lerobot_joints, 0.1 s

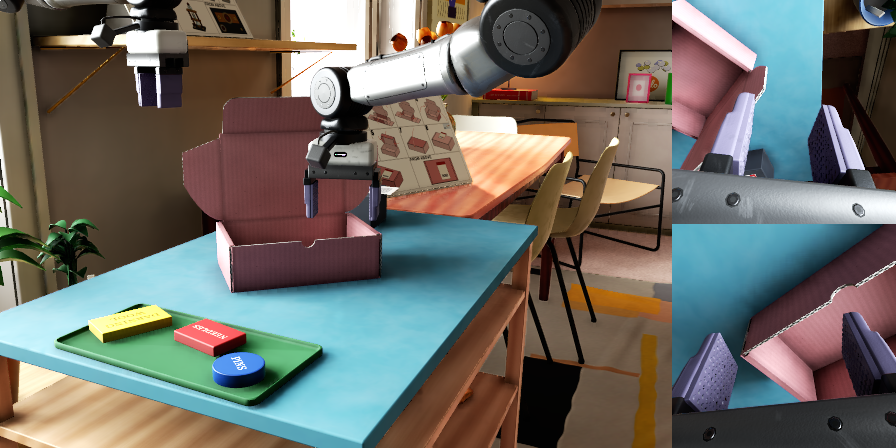R joints -2 50 -49 120 29 -79 53, 246 -256 121, 1 0 -100, -4 100 0, 83. L joints 63 25 -103 129 56 -88 76, 277 47 278, 0 0 -100, 53 85 0, 45. Torso joints 553. Base. Camera -698 -441 341, 95 20 -25, 20 -98 0
{"right_j1.pos": -1.8, "right_j2.pos": 49.5, "right_j3.pos": -49.0, "right_j4.pos": 119.7, "right_j5.pos": 28.7, "right_j6.pos": -78.6, "right_j7.pos": 52.9, "right_grip.pos": 88, "left_j1.pos": 63.0, "left_j2.pos": 24.8, "left_j3.pos": -102.7, "left_j4.pos": 129.1, "left_j5.pos": 56.2, "left_j6.pos": -88.0, "left_j7.pos": 76.0, "left_grip.pos": 47, "t1.pos": 552.9, "forward.pos": 0.0, "left.pos": 0.0, "turn_left.pos": 0.0}

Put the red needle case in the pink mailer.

{"right_j1.pos": -8.5, "right_j2.pos": 47.5, "right_j3.pos": -49.8, "right_j4.pos": 123.8, "right_j5.pos": 21.4, "right_j6.pos": -80.3, "right_j7.pos": 62.3, "right_grip.pos": 98, "left_j1.pos": 63.0, "left_j2.pos": 24.8, "left_j3.pos": -102.7, "left_j4.pos": 129.1, "left_j5.pos": 56.1, "left_j6.pos": -88.0, "left_j7.pos": 76.0, "left_grip.pos": 48, "t1.pos": 552.9, "forward.pos": 0.0, "left.pos": 0.0, "turn_left.pos": 0.0}
